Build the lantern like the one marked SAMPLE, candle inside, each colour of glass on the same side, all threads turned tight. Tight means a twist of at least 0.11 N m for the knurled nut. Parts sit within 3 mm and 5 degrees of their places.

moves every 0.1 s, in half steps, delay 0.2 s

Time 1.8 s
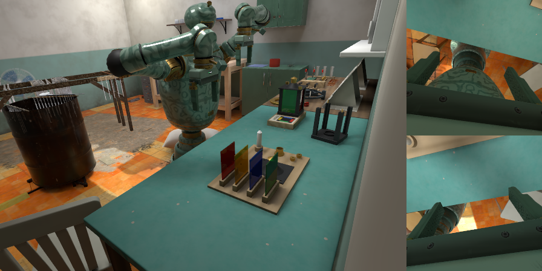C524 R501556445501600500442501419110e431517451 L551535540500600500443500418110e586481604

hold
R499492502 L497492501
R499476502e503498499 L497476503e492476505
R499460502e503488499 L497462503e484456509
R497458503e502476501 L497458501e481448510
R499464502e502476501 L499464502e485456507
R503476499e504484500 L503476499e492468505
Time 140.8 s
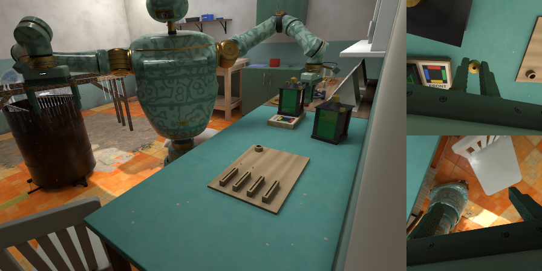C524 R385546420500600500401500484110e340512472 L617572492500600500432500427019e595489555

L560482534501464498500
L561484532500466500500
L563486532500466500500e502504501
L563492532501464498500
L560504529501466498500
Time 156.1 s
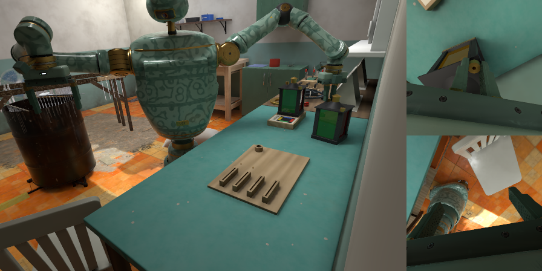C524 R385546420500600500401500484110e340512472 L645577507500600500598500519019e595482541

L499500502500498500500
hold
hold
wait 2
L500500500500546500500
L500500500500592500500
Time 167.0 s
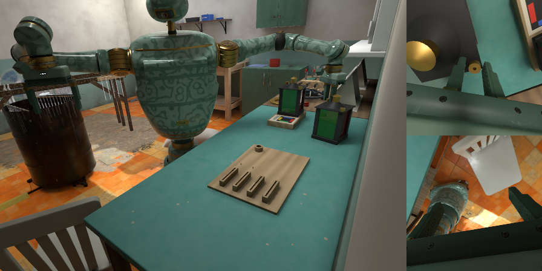C524 R385546420500600500401500484110e340512472 L645578508500600500461500592029e599510562

L500500500500394500500
L499500502500394500500
L497498501498396499500e499486497
L498498499497396501500
L500500500499394502500
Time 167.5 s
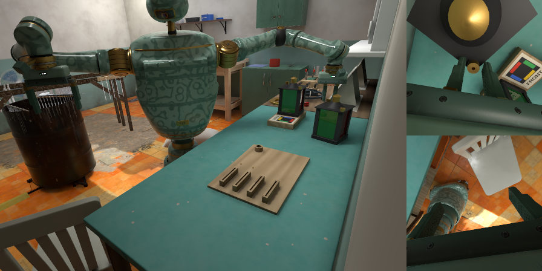C524 R385546420500600500401500484110e340512472 L644578508501600500401501516029e598506561

L502500501500394500500
L500498500500396500500
L499498502499396502500e499484491
L499500502500396500500
L500500500500396500500
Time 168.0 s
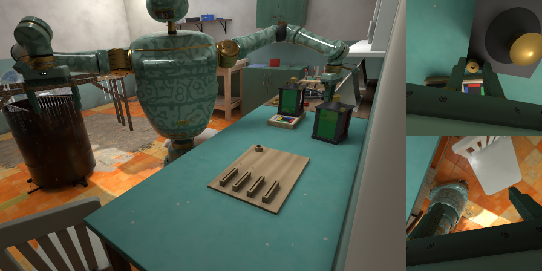C524 R385546420500600500401500484110e340512472 L645578508500600500435500424029e598500558

L498500499500394500500
L499498502498394499500
L499500502498396499500e496478488
L500500500499396502500
L500500500499394502500
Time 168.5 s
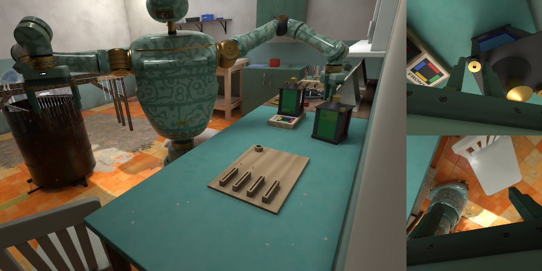C524 R385546420500600500401500484110e340512472 L644578507501600500529500404029e597493554

L499498502500396500500
L499498502500396500500
L500498500500396500500
L499500502500394500500
L499500502500402500471
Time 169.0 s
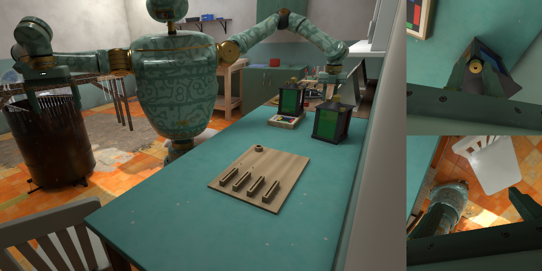C524 R385546420500600500401500484110e340512472 L644578507500600500597500474029e596486547

L500500500500434500500
L498500499500468500500
hold
hold
L500500500500500500500
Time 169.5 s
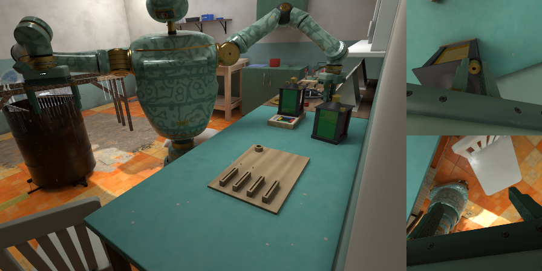C524 R385546420500600500401500484110e340512472 L644578508500600500596500527019e595482541

hold
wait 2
L500500500498544499500
L500498500498586499500
L500498500500598500500
L500498500500602500500
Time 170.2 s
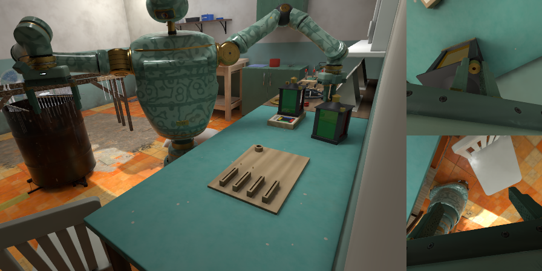C524 R385546420500600500401500484110e340512472 L645578508500600500600500495019e596484545

L499498497500602500500
L498498499500600500500
L498498499498602499500
L498498499500600500500e505532527
L498498499500600500500
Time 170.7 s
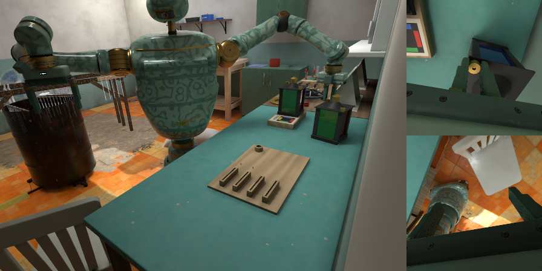C524 R385546420500600500401500484110e340512472 L645578508501600500552500414019e597491553

L501498498500600500500
L501498498500600500500
L500498500500600500500
L500498500500602500500
L500498500500600500500
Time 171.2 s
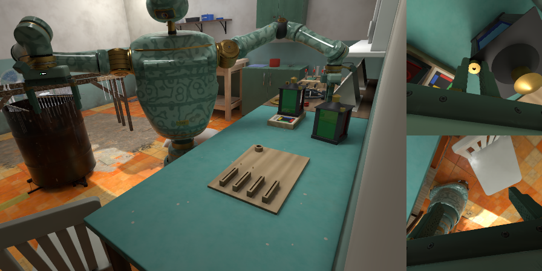C524 R385546420500600500401500484110e340512472 L645578508501600500450500414019e598498557

L500498500500600500500e502526511
L500498500500602500500
L500496500500600500500
L500496500500600500500
L500496500500600500500
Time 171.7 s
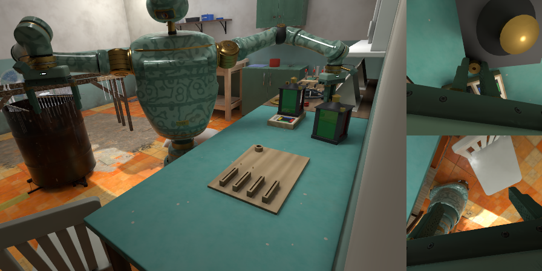C524 R385546420500600500401500484110e340512472 L644578508500600500401500484019e598504560

L498496499500600500500e502522507
L498496499500600500500
L500496500500602500500
L500496500500602500500
L498496499500592500510
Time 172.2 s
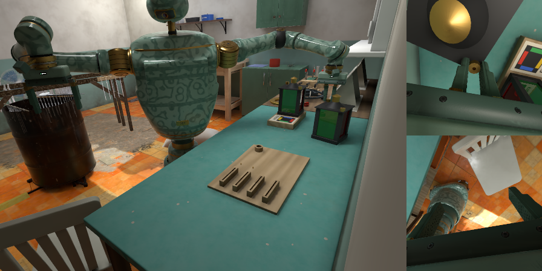C524 R385546420500600500401500484110e340512472 L645578508500600500431500573019e599509562

L498496499498550499500
L499498502500500500500
L499500502500448500500e500498500
L500500500500410500500
L500500500500396500500
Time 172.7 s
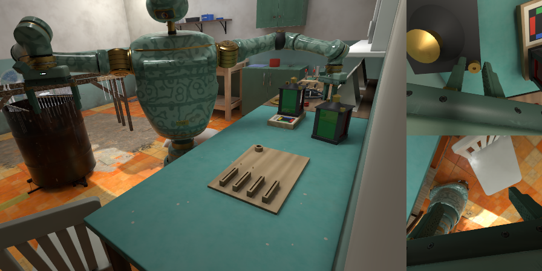C524 R385546420500600500401500484110e340512472 L644578507500600500451500587029e599511562

L499500502500394500500
L499500502500394500500e500486496
L500500500500392500500
L500500500500394500500
L499498502500400500471
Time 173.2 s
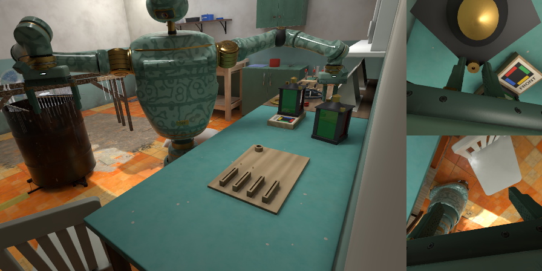C524 R385546420500600500401500484110e340512472 L645578507501600500400501504029e599506561

L500498500499432502500
L498500499497468501500
L500500500498488499500
hold
hold
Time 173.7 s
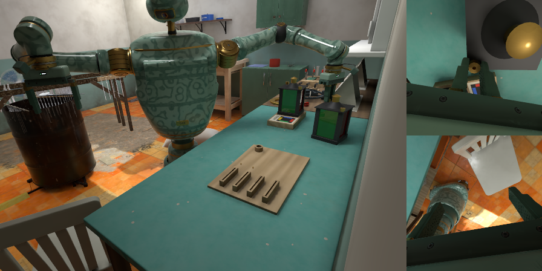C524 R385546420500600500401500484110e340512472 L644578508501600500412500452019e598502559

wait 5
L499500497
hold
hold
L498500499500540500500
L498500499500582500500e501520509
L501500498500596500500
L501500498500598500500
L499500497500596500500
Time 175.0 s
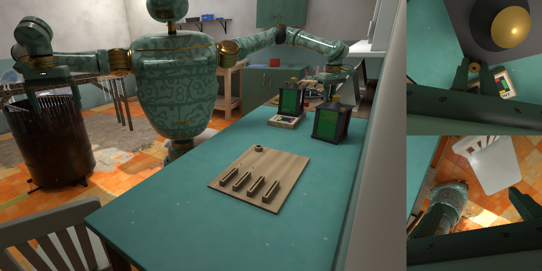C524 R385546420500600500401500484110e340512472 L644578508500600500400500499019e598505561

L499500497500598500500e502522505
L499500497501596498500
L501500498501594498500
L500500500500492500500
hold
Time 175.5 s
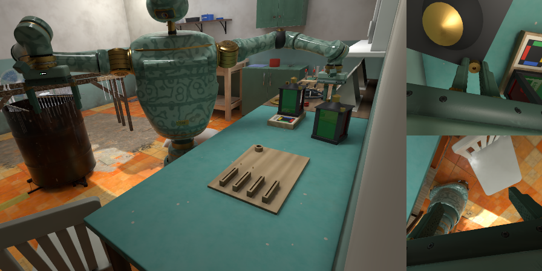C524 R385546420500600500401500484110e340512472 L644578508501600500437500578019e599510562

hold
hold
hold
L500498500500516500500
L500498500500530500500
L500498500500536500500
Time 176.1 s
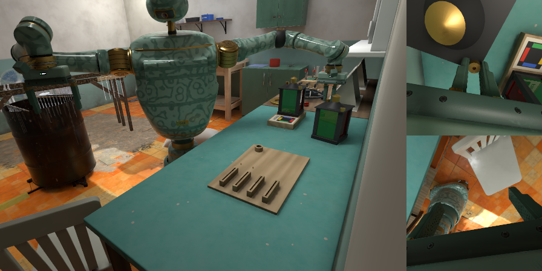C524 R385546420500600500401500484110e340512472 L644578508500600500423500564019e599508562

L500498500500538500500e501514503
L500498500500538500500
L500498500500536500500
L500498500500522500500
L500498500500508500500
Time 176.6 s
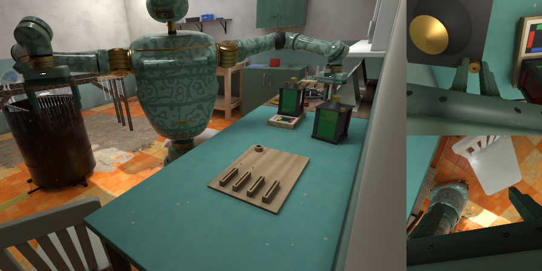C524 R385546420500600500401500484110e340512472 L644578508500600500449500586019e599511562

hold
hold
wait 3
L497496501
hold
hold
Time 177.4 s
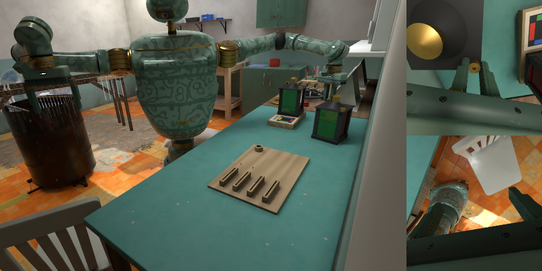C524 R385546420500600500401500484110e340512472 L644578508500600500454500589019e599511562

hold
L498496499500500500513
hold
L499498502
hold
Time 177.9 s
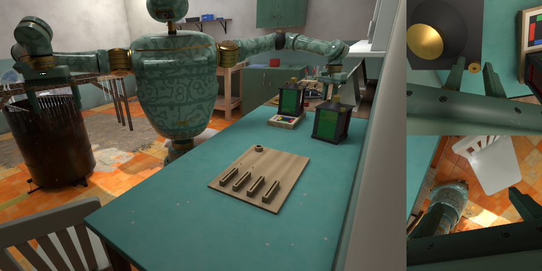C524 R385546420500600500401500484110e340512472 L644578507500600500454500589032e599511562

L501494503
L500478500
L498456499
L498434499
L491418495500500500540
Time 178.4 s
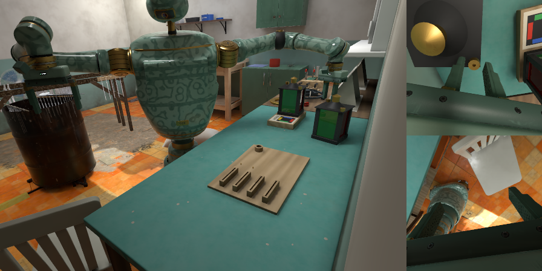C524 R385546420500600500401500484110e340512472 L644572508500600500454500589032e598510563

L476412484500500500540
L454426470500500500531
L434450455e500486494
L422468447
L424480445
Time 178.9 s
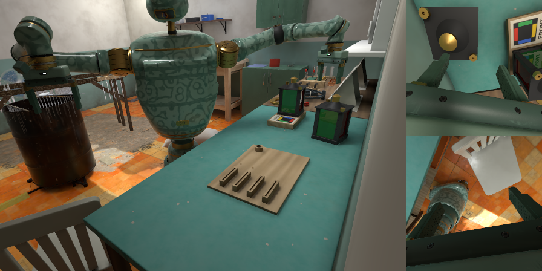C524 R385546420500600500401500484110e340512472 L635552501501600500454500589080e597504563

L436488454
L454492470
L472496483
hold
L498500499
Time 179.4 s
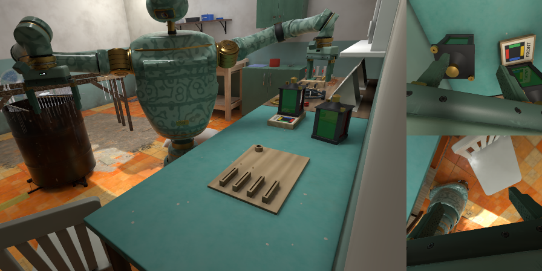C524 R385546420500600500401500484110e340512472 L620549491501600500454500589080e598501559

hold
hold
hold
hold
hold
